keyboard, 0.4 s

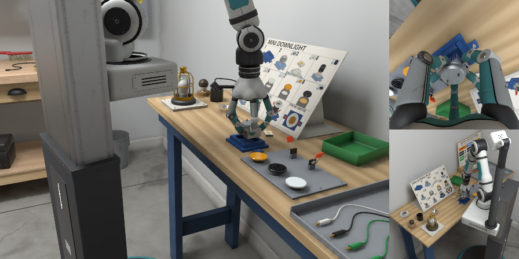R 161 345 939, 5 100 2, 91 -5 41, 53, tips 0 -30 146, 36 -12 146, 20 29 146, -21 30 146, -38 -13 146. Base. Camera 405, 0 36 93, 100 0 0

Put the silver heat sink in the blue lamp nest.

> a3 f21 w3 e1 x15
